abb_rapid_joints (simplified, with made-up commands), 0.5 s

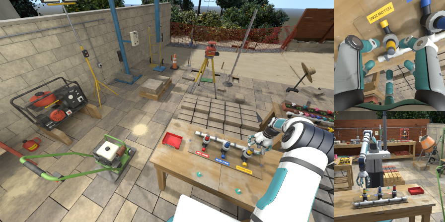R joints 17 56 73 0 51 -28, 686 -188 189, 0 0 -100, 98 18 0, 74, tips 0 -45 147, 42 -13 147, 26 36 147, -26 36 146, -42 -14 147. Torso joints 893. Base. Camera 19 218 982, 67 28 -69, 39 -92 0
MoveAbsJ [16.9,55.7,73.2,0.3,51.2,-27.6], v10, fine, tool0;
g_MoveTo 73.7;
Set_thumb [0.0,-45.1,146.5];
Set_index [42.4,-13.4,147.0];
Set_middle [26.2,36.1,146.9];
Set_ring [-26.1,36.4,146.4];
Set_little [-42.4,-13.7,146.9];
Set_torso [892.6];
Set_base [0.0,0.0,0.0];

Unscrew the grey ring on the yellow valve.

MoveAbsJ [16.4,66.3,67.7,0.2,45.6,-4.1], v200, fine, tool0;
g_MoveTo 60.2;
Set_thumb [0.0,-36.7,146.5];
Set_index [36.4,-12.4,147.0];
Set_middle [23.2,31.1,146.9];
Set_ring [-21.1,29.3,146.4];
Set_little [-37.4,-11.7,146.9];
Set_base [-0.1,0.0,0.0];
